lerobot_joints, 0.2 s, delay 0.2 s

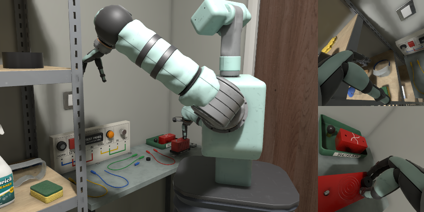R joints -16 31 40 110 43 -107 83, 210 -643 98, 0 0 -100, 15 -99 0, 31, tips 12 17 104, 17 61 105, 3 61 105. L joints 124 38 -85 86 119 -96 104, 487 -22 479, 0 0 -100, -100 0 0, 81, tips 13 10 103, 18 -89 104, 3 -90 105. Torso joints 361. Base. Camera 37 862 564, 21 -96 -18, -98 -22 2
{"right_j1.pos": -16.5, "right_j2.pos": 30.7, "right_j3.pos": 40.5, "right_j4.pos": 110.2, "right_j5.pos": 42.7, "right_j6.pos": -107.1, "right_j7.pos": 83.4, "right_grip.pos": 39, "right_thumb_x.pos": 12.4, "right_thumb_y.pos": 17.1, "right_thumb_z.pos": 104.0, "right_index_x.pos": 17.3, "right_index_y.pos": 61.3, "right_index_z.pos": 105.0, "right_middle_x.pos": 3.0, "right_middle_y.pos": 60.8, "right_middle_z.pos": 105.4, "left_j1.pos": 123.9, "left_j2.pos": 37.8, "left_j3.pos": -85.1, "left_j4.pos": 85.8, "left_j5.pos": 119.0, "left_j6.pos": -96.1, "left_j7.pos": 104.5, "left_grip.pos": 100, "left_thumb_x.pos": 12.7, "left_thumb_y.pos": 10.3, "left_thumb_z.pos": 103.3, "left_index_x.pos": 17.8, "left_index_y.pos": -89.0, "left_index_z.pos": 104.3, "left_middle_x.pos": 3.4, "left_middle_y.pos": -89.5, "left_middle_z.pos": 105.2, "t1.pos": 361.0, "forward.pos": 0.0, "left.pos": 0.0, "turn_left.pos": 0.0}

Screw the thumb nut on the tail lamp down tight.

{"right_j1.pos": -16.6, "right_j2.pos": 30.7, "right_j3.pos": 40.6, "right_j4.pos": 110.2, "right_j5.pos": 42.8, "right_j6.pos": -106.9, "right_j7.pos": 83.3, "right_grip.pos": 16, "right_thumb_x.pos": 12.4, "right_thumb_y.pos": 28.3, "right_thumb_z.pos": 105.0, "right_index_x.pos": 17.3, "right_index_y.pos": 55.0, "right_index_z.pos": 105.1, "right_middle_x.pos": 3.0, "right_middle_y.pos": 53.5, "right_middle_z.pos": 105.4, "left_j1.pos": 124.0, "left_j2.pos": 37.8, "left_j3.pos": -85.2, "left_j4.pos": 85.9, "left_j5.pos": 119.1, "left_j6.pos": -96.2, "left_j7.pos": 104.6, "left_grip.pos": 100, "left_thumb_x.pos": 12.7, "left_thumb_y.pos": 10.3, "left_thumb_z.pos": 103.3, "left_index_x.pos": 17.8, "left_index_y.pos": -89.0, "left_index_z.pos": 104.3, "left_middle_x.pos": 3.4, "left_middle_y.pos": -89.5, "left_middle_z.pos": 105.2, "t1.pos": 361.0, "forward.pos": 0.2, "left.pos": -0.1, "turn_left.pos": 0.0}
